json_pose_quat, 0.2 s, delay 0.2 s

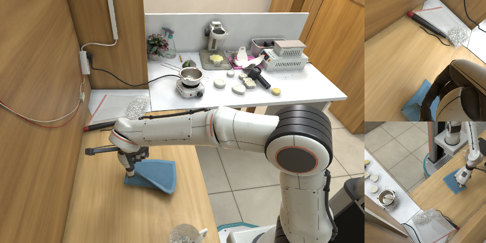R 506 -353 68, -1 23 -97, 2 -97 -23, 0, tips 23 59 156, 26 75 156, 9 64 89, -14 61 79, -31 60 72. Camera 433 153 809, -16 -70 -69, -98 17 5
{"arm": {"position": [0.506, -0.353, 0.068], "rotation": [0.117, -0.993, -0.012, 0.003], "gripper": 0.000, "thumb": [0.023, 0.059, 0.156], "index": [0.026, 0.075, 0.156], "middle": [0.009, 0.064, 0.089], "ring": [-0.014, 0.061, 0.079], "little": [-0.031, 0.060, 0.072]}}

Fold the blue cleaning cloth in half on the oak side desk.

{"arm": {"position": [0.507, -0.367, 0.067], "rotation": [0.129, -0.992, -0.012, 0.003], "thumb": [0.027, 0.077, 0.144], "index": [0.030, 0.059, 0.147], "middle": [0.009, 0.063, 0.089], "little": [-0.030, 0.059, 0.072]}}
